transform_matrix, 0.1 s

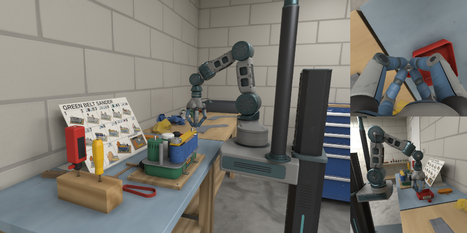R 406 -171 103, 0 0 -100, 89 45 1, 13, tips 0 -17 156, 16 0 157, 0 16 157, -16 0 157. Base. Camera -93 1059 370, 45 -88 -17, -89 -46 1
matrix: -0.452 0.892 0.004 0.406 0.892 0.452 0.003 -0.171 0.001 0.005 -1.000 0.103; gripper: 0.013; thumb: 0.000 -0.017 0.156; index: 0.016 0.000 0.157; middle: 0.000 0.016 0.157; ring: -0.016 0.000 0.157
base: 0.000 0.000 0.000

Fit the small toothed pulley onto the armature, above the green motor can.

matrix: -0.452 0.892 0.000 0.399 0.892 0.452 0.005 -0.112 0.005 0.002 -1.000 0.115; gripper: 0.000; thumb: 0.000 -0.008 0.152; index: 0.002 0.000 0.150; middle: 0.000 0.002 0.149; ring: -0.003 0.000 0.150
